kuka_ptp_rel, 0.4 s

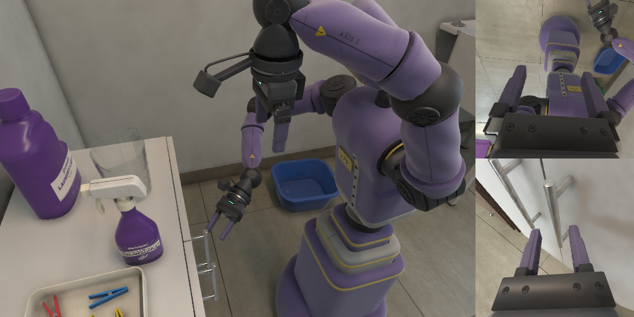R joints 74 42 -105 104 -33 -30 -75, 450 -20 710, 71 61 -35, 65 -76 0, 34. L joints 166 7 -141 52 158 -111 26, 374 98 1106, 0 0 -100, 0 -100 0, 68. Torso joints 196. Camera 524 456 1381, -20 -73 -66, -96 26 0

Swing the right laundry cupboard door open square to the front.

R: PTP_REL {A1 -1.50, A2 -8.07, A3 2.51, A4 -11.26, A5 -0.99, A6 3.39, A7 2.28}
L: PTP_REL {A1 0.10, A2 0.03, A3 0.01, A4 0.12, A5 0.02, A6 0.03, A7 0.05}
